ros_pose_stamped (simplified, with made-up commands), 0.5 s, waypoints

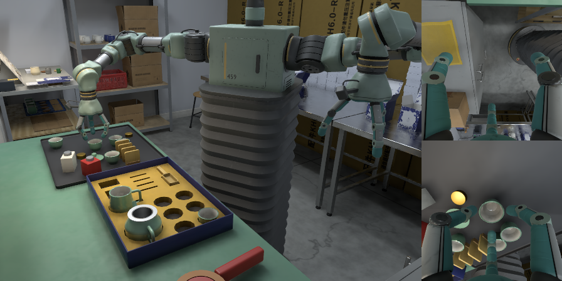R 276 -574 973, 0 0 -100, -99 14 0, 60, tips 0 -38 146, 33 19 146, -33 19 147. L 376 403 1181, 0 0 -100, 0 -100 0, 142, tips 0 82 147, 71 -41 147, -71 -41 147. Base. Camera 1157 428 1456, -82 -43 -38, -47 88 0
right_pose: {position: {x: 0.2764, y: -0.5744, z: 0.9733}, orientation: {x: -0.656, y: 0.755, z: 0.000, w: 0.002}}
right_gripper: {position: 0.0605}
right_thumb: {thumb_x: 0.0000, thumb_y: -0.0381, thumb_z: 0.1465}
right_index: {index_x: 0.0330, index_y: 0.0191, index_z: 0.1465}
right_middle: {middle_x: -0.0332, middle_y: 0.0194, middle_z: 0.1469}
left_pose: {position: {x: 0.3757, y: 0.4027, z: 1.1811}, orientation: {x: -1.000, y: 0.000, z: 0.001, w: 0.001}}
left_gripper: {position: 0.1421}
left_thumb: {thumb_x: 0.0000, thumb_y: 0.0820, thumb_z: 0.1466}
left_index: {index_x: 0.0711, index_y: -0.0410, index_z: 0.1465}
left_middle: {middle_x: -0.0711, middle_y: -0.0410, middle_z: 0.1465}
base: {forward: 0.0000, left: 0.0000, turn_left: 0.000}

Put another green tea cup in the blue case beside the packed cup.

right_pose: {position: {x: 0.2758, y: -0.5738, z: 0.9530}, orientation: {x: -0.656, y: 0.754, z: -0.001, w: 0.001}}
right_gripper: {position: 0.0659}
right_thumb: {thumb_x: 0.0000, thumb_y: -0.0411, thumb_z: 0.1465}
right_index: {index_x: 0.0360, index_y: 0.0201, index_z: 0.1465}
right_middle: {middle_x: -0.0352, middle_y: 0.0204, middle_z: 0.1469}
left_pose: {position: {x: 0.3755, y: 0.4025, z: 1.1812}, orientation: {x: -1.000, y: 0.000, z: 0.001, w: 0.001}}
base: {forward: -0.0010, left: -0.0005, turn_left: 0.000}
